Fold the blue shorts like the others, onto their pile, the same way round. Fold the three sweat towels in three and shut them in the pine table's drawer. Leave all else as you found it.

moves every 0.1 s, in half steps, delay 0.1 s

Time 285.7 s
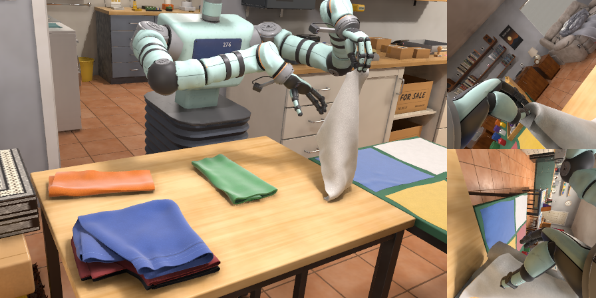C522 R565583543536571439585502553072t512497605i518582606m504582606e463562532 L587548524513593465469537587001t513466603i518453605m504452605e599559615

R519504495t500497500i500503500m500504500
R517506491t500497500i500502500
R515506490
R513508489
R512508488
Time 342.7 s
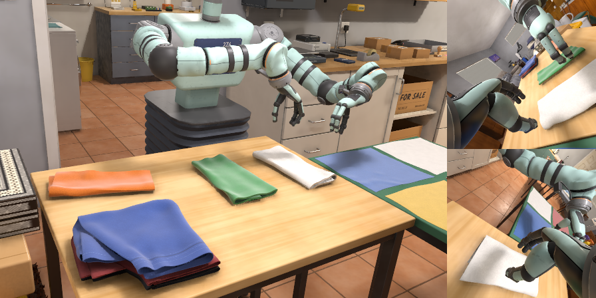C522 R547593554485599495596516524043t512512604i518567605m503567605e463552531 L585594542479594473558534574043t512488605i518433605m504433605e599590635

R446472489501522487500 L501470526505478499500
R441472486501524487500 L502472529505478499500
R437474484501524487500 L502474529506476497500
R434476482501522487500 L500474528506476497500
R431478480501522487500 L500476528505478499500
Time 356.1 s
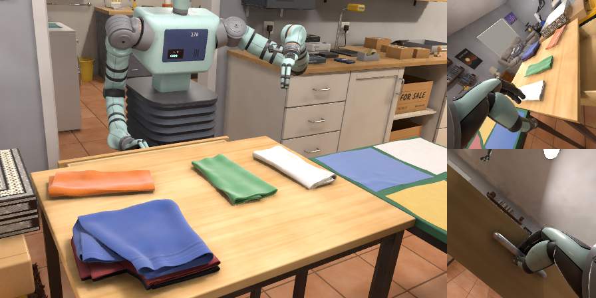C522 R441650594555552435527415454000t512534603i517544603m504543602e389619696 L555582614497598480516521597043t512488605i518433605m504433605e580580707

R478490538i500486493e472480523
R478490538e475480523
R478490538e473480522
R478490538i498490495e473478519
R479492539t503525487i497491495m499500500e471476518
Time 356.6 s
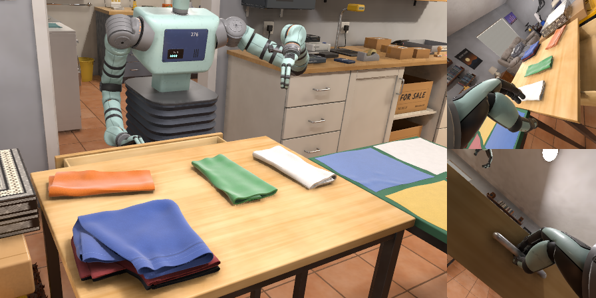C522 R436650603555552435527415454000t513534603i520543603m504543602e384614702 L555582614497598480516521597043t512488605i518433605m504433605e580580706

R480490537e472476516
R481490536i498489494e473478514
R482490531t504524487i499488494m500501501e472480512
R486490524e477484507
R489492519m501497498e483486506
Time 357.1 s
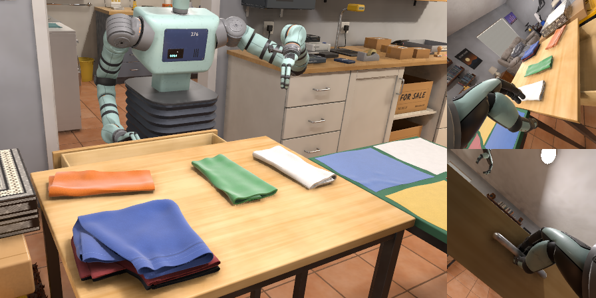C522 R431650612555552435526415454000t512534603i519543603m503543603e377608706 L555582614497598480516521597043t512488605i518433605m504433605e580580706

R495492513t504525487i495493497
hold
Ri496492496
Rt505524487i498489494
R498490503t504518492i499491496
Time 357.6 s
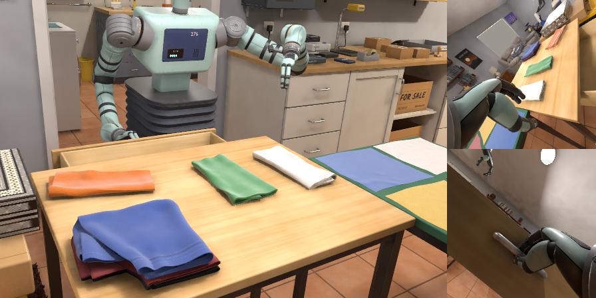C522 R430650614555552435526415455000t512535602i518543603m504542602e375607707 L555582614497598480516521597043t512488605i518433605m504433605e580580707

Rt501507498i499497499m500499500
Rt500499500i500501500m500501500e488496497
R498494503i500502500m500502500
Rt500501499i500503500m500503500
R498498503t501501499i500503500m500503500e492498498
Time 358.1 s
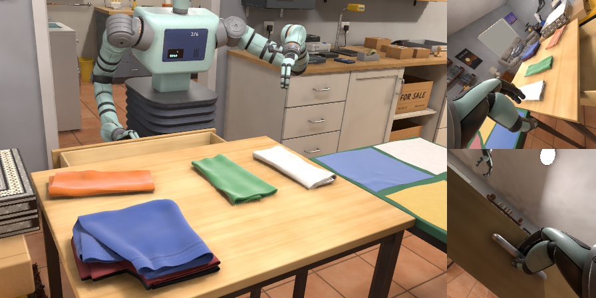C522 R430649614555552435526415455001t512530604i518544603m504543602e374606706 L555582614497598480516521597043t512488605i518433605m504433605e580580706

hold
hold
Rt500499499i500503500m500503500
Rt501495500i500506501m500507502
Rt501494501i500507502m500508503
Rt501494502
